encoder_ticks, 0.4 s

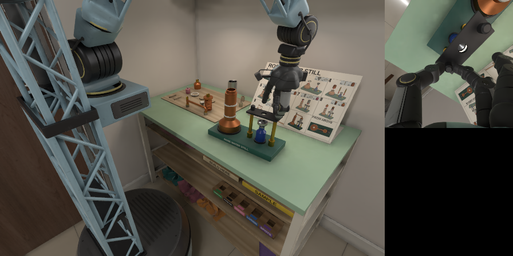R joints 79 41 40 107 -31 44 -60, 489 -467 939, 4 6 -100, 81 59 7, 12, tips 0 -19 175, 30 95 176, 0 16 178, -30 95 176. Torso joints 519. Base. Camera -203 -708 1285, 60 61 -52, 69 -73 -5
2945,2513,2499,3267,1700,2550,1371,12,0,-19,175,30,95,176,0,16,178,-30,95,176,519,0,0,2048

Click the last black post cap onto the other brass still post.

2940,2521,2491,3267,1694,2542,1374,0,0,-10,171,30,96,176,0,1,171,-30,94,176,519,0,0,2048
